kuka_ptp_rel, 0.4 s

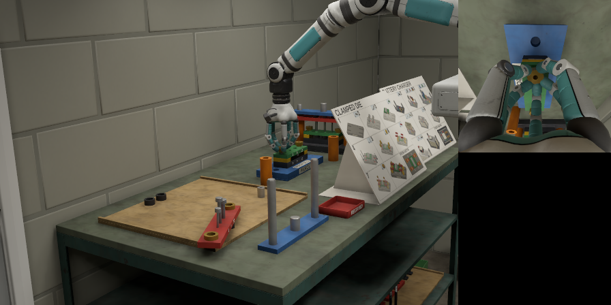R joints 5 67 62 -1 51 47, 739 -62 97, 0 -1 -100, 62 -78 1, 19, tips 0 -21 147, 21 -11 147, 11 13 144, -4 13 144, -13 1 143. Torso joints 863. Base. Camera -246 1588 544, 58 -78 -23, -81 -58 -4

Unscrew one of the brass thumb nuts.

PTP_REL {A1 0.02, A2 0.03, A3 -0.07, A4 -0.24, A5 0.05, A6 -0.14}
GRIP(3.6)
SET_index({index_x 0.4, index_y 1.1, index_z -0.9})
SET_middle({middle_x 0.2, middle_y 1.2, middle_z 0.8})
SET_ring({ring_x -2.1, ring_y -0.6, ring_z 0.2})
SET_little({little_x 0.7, little_y -1.0, little_z 0.3})
